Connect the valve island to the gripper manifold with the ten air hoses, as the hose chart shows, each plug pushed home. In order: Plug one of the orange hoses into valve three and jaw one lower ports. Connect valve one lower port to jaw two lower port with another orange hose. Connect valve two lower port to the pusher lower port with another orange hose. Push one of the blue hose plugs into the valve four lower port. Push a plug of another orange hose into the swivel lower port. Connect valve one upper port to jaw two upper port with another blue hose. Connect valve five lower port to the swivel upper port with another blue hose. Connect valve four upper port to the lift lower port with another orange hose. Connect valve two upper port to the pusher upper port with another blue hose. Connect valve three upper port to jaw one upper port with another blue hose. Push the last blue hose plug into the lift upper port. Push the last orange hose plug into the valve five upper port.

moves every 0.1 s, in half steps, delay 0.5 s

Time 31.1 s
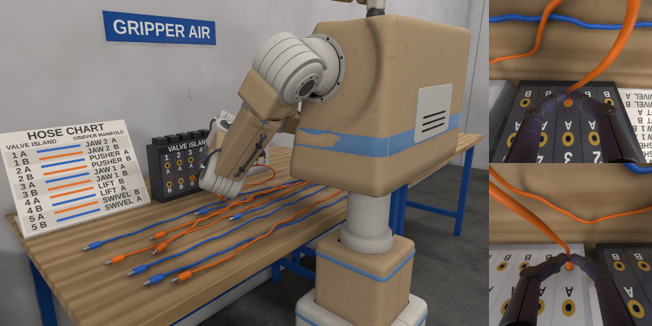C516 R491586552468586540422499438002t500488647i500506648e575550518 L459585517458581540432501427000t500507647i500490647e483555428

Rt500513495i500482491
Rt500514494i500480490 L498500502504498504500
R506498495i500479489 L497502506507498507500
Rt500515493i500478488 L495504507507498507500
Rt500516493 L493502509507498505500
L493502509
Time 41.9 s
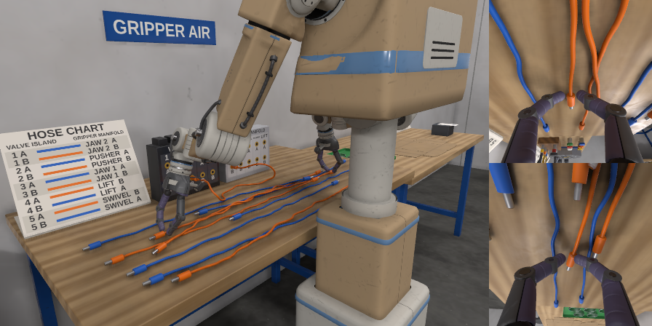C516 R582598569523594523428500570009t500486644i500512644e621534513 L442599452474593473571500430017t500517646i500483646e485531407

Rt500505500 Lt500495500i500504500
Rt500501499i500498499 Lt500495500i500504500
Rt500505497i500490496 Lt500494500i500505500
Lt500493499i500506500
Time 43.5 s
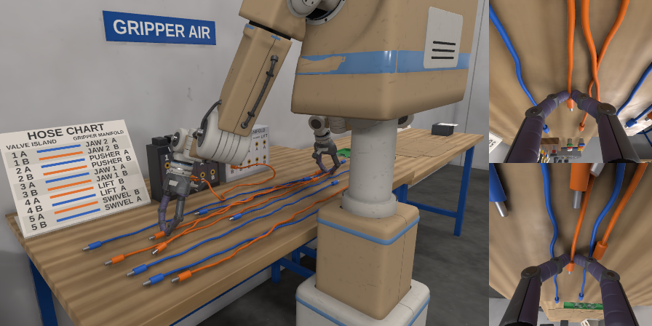C516 R582600568526593526428500570003t500492645i500512646e621533514 L443599452474593473571500430001t500508648i500490648e485531407

R413474472498448504500 L510472545500552500500t500489495i500514494
R415484472498446504500 L510482543500552498500t500488495i500515494
R421488473500448504500 L512486543500552498500t500487494i500516493
R421490473501446506500 L512490543500552498500t500486493i500518492
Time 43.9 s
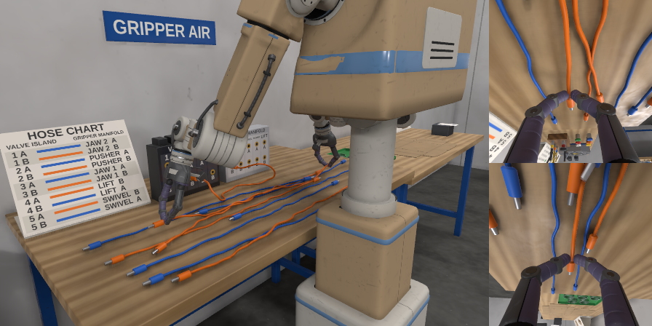C516 R579590567522593529423499563003t500492645i500512646e624533514 L443590454470593477562500421001t500508648i500490648e483531403

R423490475499446506500 L512490543502552500500t500485493i500519491
R426490477498446504500 L512490541502552500500t500484493i500520491
R426490477499446506500 L510490541502552498500t500484492i500521490
R421490475499446506500 L510492543500554498500t500483492i500523489
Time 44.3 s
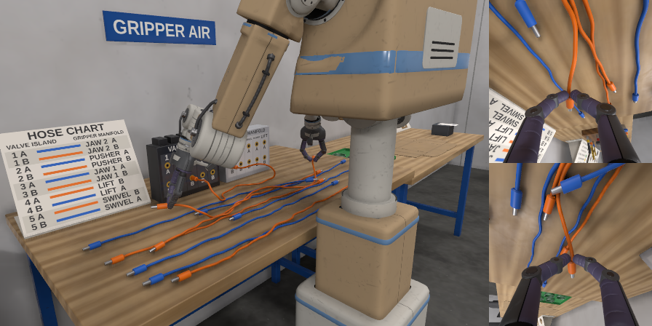C516 R562584562509594534405498532003t500492645i500511646e618534514 L445584463464593489528500404001t500508648i500490648e483531404

R419490475499448506500 L510492545500552500500i500522489
R415490474500446504500 L509492549502552500500t500487494i500516493
R410494478500448504500 L505496554502552498500t500489496i500513495
R406500486499454506500 L499500558502550498500
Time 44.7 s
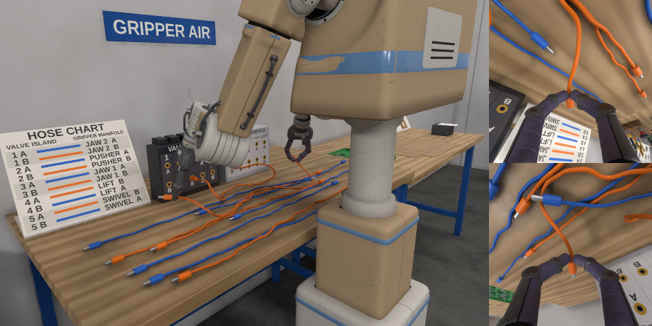C516 R545582557493594534400495493003t500492646i500511646e611534512 L447582473463593503490500401001t500507648i500490648e485532405

R418510502498466504500 L491508559500540500500t500489495i500514494
R433518516500478504500 L483516554500530500500t500488494i500516493
R458518522t500505497i500492497 L480518540502516500500t500487493i500517492
R478514520t500506497i500491496 L482512524t500486493i500519491
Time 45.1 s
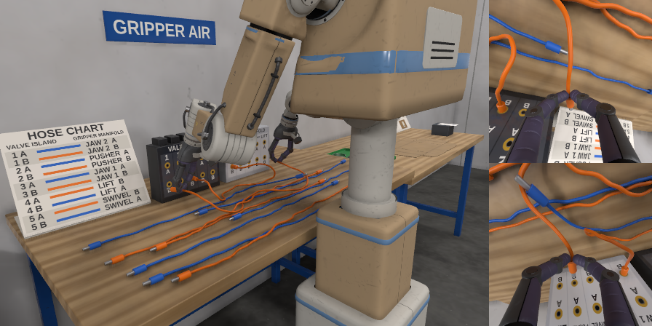C516 R526581552478594527411492454002t500492646i500511646e601533509 L449581484468593517452500412001t500507648i500490648e488532409

R493508511t500507497i500490496 L491504509
Rt500508497i500489496 L498500500t500489495i500515494
R504496500500500500500t500509496i500488495 Li500513495
Rt500506498i500492497 L502498498
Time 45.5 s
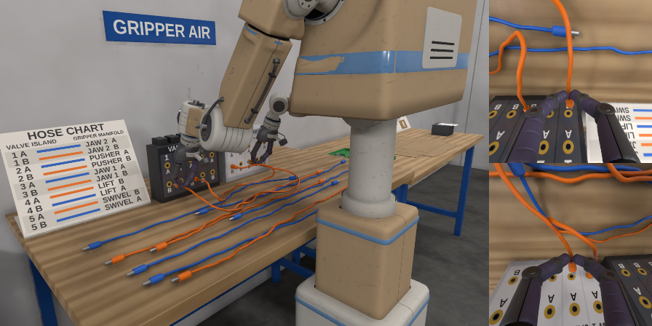C516 R508584552469593520427490433002t500492646i500511646e588526514 L447584497475594525428500430001t500507648i500490648e486528418

Rt500505498i500493498
hold
hold
Rt500506498i500493497
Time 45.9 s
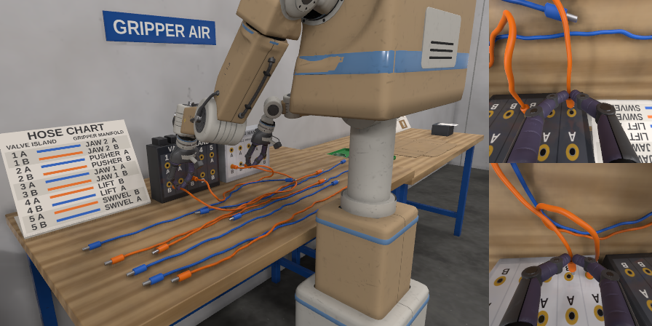C516 R504586555468593520427490432002t500492645i500510645e585523516 L445586500476593527427501432001t500507648i500490648e484525422

hold
hold
R504498500i500492497
Li500514494
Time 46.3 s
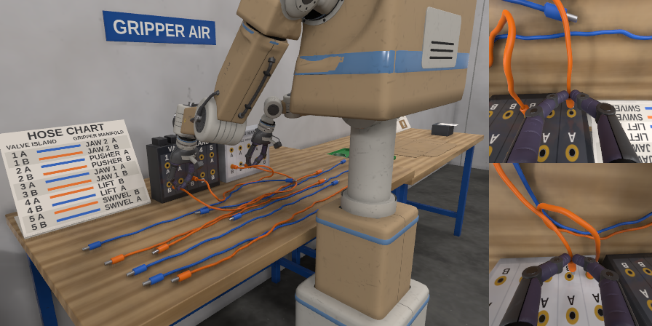C516 R505586555469593519427490432002t500492646i500510646e584523517 L445586500476593527427501432001t500507648i500490648e484525422

hold
hold
hold
Rt500506497
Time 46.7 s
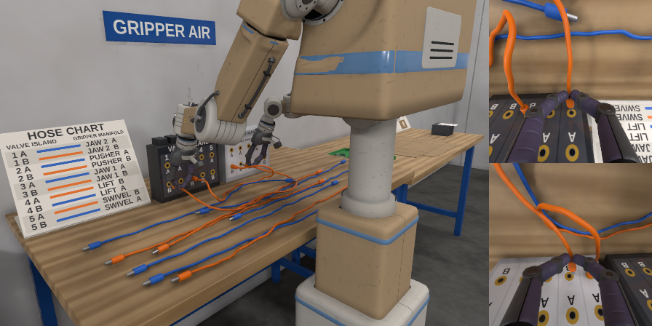C516 R505586555469593520427490432002t500492646i500510646e584523517 L445586500476593527427501432001t500507648i500490648e484525422

hold
hold
hold
hold
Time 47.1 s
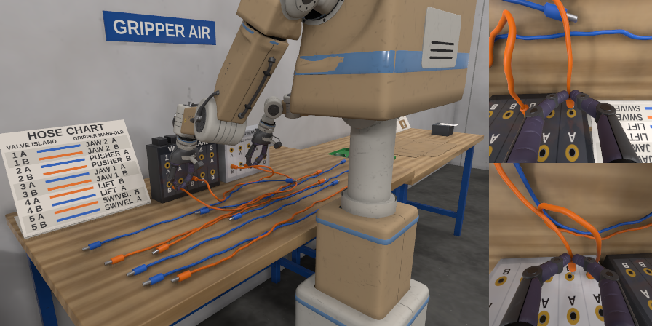C516 R505586555469593520427490432002t500492646i500510646e585523517 L445586500476593527427501432001t500507648i500490648e484525422

hold
hold
hold
hold
hold
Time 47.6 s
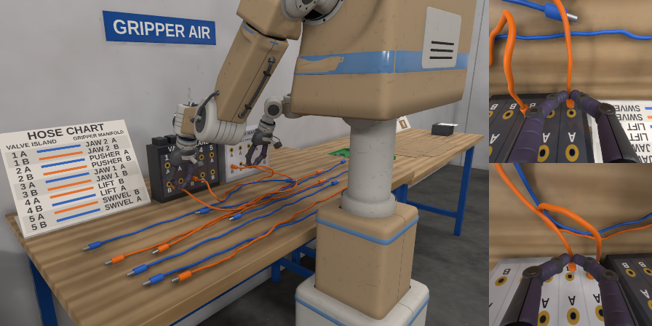C516 R505586555469593520427490432001t500492646i500510646e585523517 L445586500476593527427501432001t500507648i500490648e484525422

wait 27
R501498508 L498494502
R500498518 L493492507
R496496518 L491492509
R493496513500502500500 L491494509
R490496505498508500500 L493496507500502502500
R490496499498512498500 L494498505502504504500
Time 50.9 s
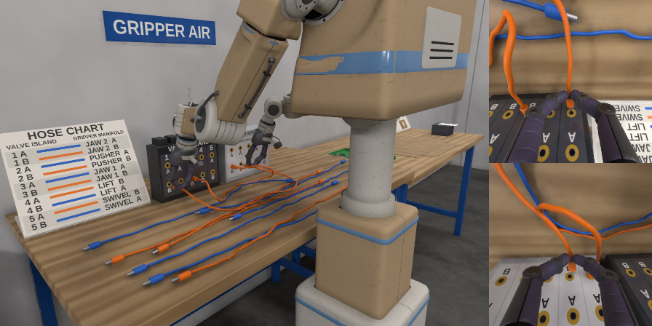C516 R505586555469593520427490432001t500492646i500510646e585523517 L445586500476593527427501432001t500507648i500490648e484525422

R494494499500510498500
Rt500507497i500491496
Rt500508497i500489496 L500496500
Rt500506497i500492497 L500496500
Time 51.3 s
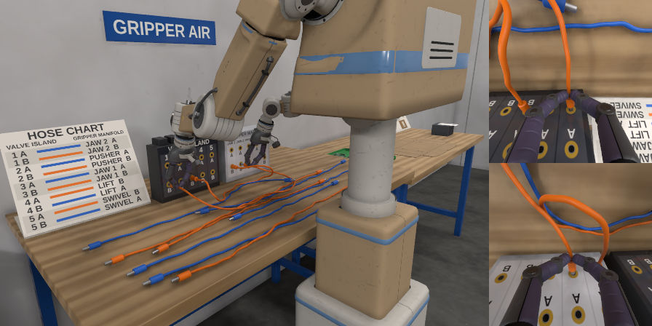C516 R503586559469593520427490433001t500492646i500510646e582520519 L442585502476593527427501432001t500507648i500490648e482523424

R500496500t500508497i500489496 L500496500
R496494500498504500500t500510496i500487495 L498498502
R492494501498510498500t500511495i500486494 L494498505502500502500
R490494503t500513494i500484492 L493496507502502502500
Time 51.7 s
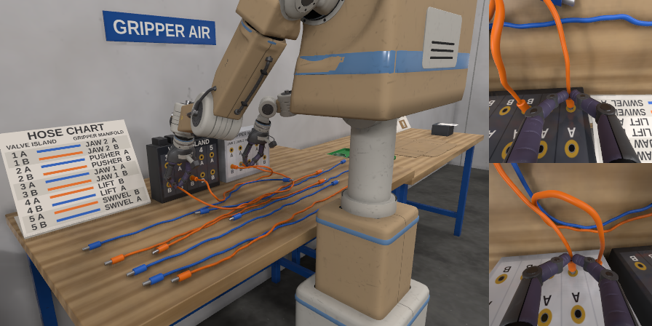C516 R502586559471594521423490437001t500492646i500510646e579518519 L442585503475593528426500433001t500507648i500490648e482522424

R489496507500504500500t500514493i500482491 L491496509
R489496511 L489496511
R491494511 L491494511
R491490511 L489492513
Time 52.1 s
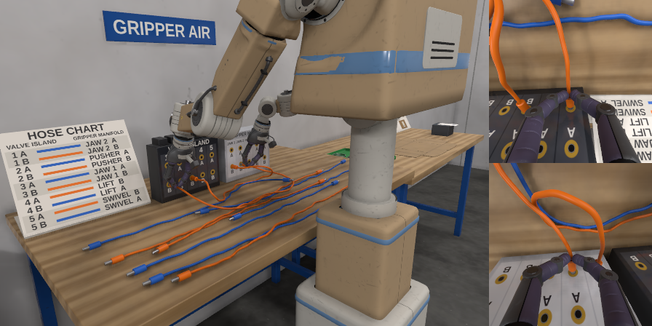C516 R502586559472594520422490438001t500492646i500510646e578518519 L441586503475593528426500433001t500507648i500490648e481522425

R489490513 L487492515
R487492515 L487492515
R487496515 L487494515
R489496513 L489496513
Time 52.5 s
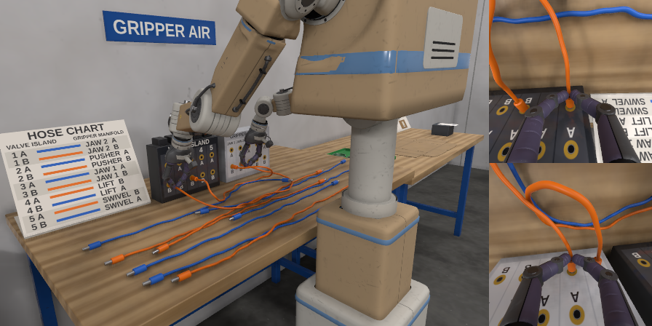C516 R500586560474594520420490441001t500492646i500510646e575514520 L440586504475593528425500434001t500507648i500490648e481521426

R496498504 L496498504
R502496500 L500496500
R504496498 L502496498
R506496495 L506496495
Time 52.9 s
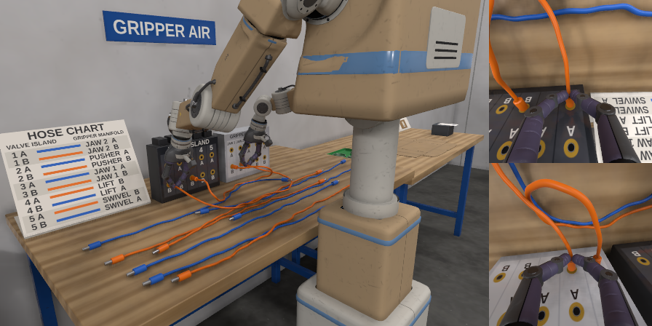C516 R500586560474594520420490441001t500492646i500510646e572511520 L440586504475593528425500434001t500507648i500490648e480519428

R507496491 L507496493
R509496491 L507496491
Rt500510496i500487495
Rt500511495i500485494
